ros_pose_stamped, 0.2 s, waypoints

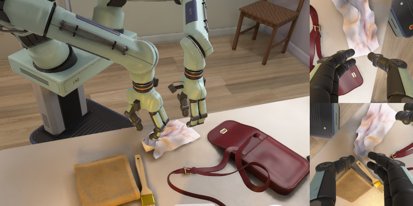R 590 -260 106, 5 6 -100, 100 7 6, 34, tips 0 -29 177, 15 27 179, -15 27 179. L 667 -99 80, 5 -2 -100, -83 55 -5, 34, tips 0 29 176, 15 -27 178, -15 -27 178. Camera 959 -828 790, -40 65 -64, 84 54 4
right_pose: {position: {x: 0.5897, y: -0.2598, z: 0.1060}, orientation: {x: -0.682, y: -0.730, z: -0.041, w: 0.003}}
right_gripper: {position: 0.0342}
right_thumb: {thumb_x: 0.0000, thumb_y: -0.0293, thumb_z: 0.1767}
right_index: {index_x: 0.0152, index_y: 0.0272, index_z: 0.1785}
right_middle: {middle_x: -0.0152, middle_y: 0.0274, middle_z: 0.1786}
left_pose: {position: {x: 0.6667, y: -0.0992, z: 0.0797}, orientation: {x: -0.473, y: 0.881, z: -0.021, w: 0.018}}
left_gripper: {position: 0.0338}
left_thumb: {thumb_x: 0.0000, thumb_y: 0.0290, thumb_z: 0.1765}
left_index: {index_x: 0.0152, index_y: -0.0272, index_z: 0.1778}
left_middle: {middle_x: -0.0152, middle_y: -0.0274, middle_z: 0.1782}

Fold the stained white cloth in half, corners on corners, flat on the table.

right_pose: {position: {x: 0.5899, y: -0.2598, z: 0.1038}, orientation: {x: -0.713, y: -0.699, z: -0.046, w: 0.003}}
right_thumb: {thumb_x: 0.0000, thumb_y: -0.0294, thumb_z: 0.1766}
right_index: {index_x: 0.0152, index_y: 0.0273, index_z: 0.1785}
right_middle: {middle_x: -0.0152, middle_y: 0.0276, middle_z: 0.1786}
left_pose: {position: {x: 0.6640, y: -0.0984, z: 0.0695}, orientation: {x: -0.569, y: 0.822, z: -0.018, w: 0.012}}
left_gripper: {position: 0.0339}
left_thumb: {thumb_x: 0.0000, thumb_y: 0.0291, thumb_z: 0.1765}
left_index: {index_x: 0.0152, index_y: -0.0274, index_z: 0.1777}
left_middle: {middle_x: -0.0152, middle_y: -0.0276, middle_z: 0.1781}
